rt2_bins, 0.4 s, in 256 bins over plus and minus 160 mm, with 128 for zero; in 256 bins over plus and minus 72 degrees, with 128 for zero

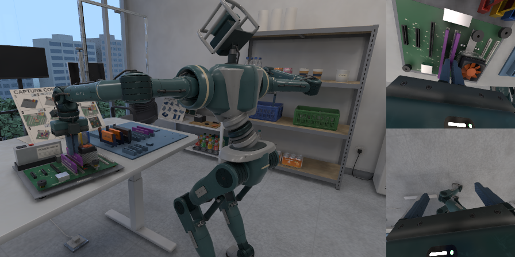R 140 -498 167, 1 1 -100, -91 -42 -1, 110. L 218 646 90, 0 0 -100, 11 -99 0, 6. Base. Camera -645 826 413, 72 -64 -28, -66 -75 3

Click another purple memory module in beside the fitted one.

0 128 128 128 128 128 128 0 128 127 124 129 128 128 255 128 128 128
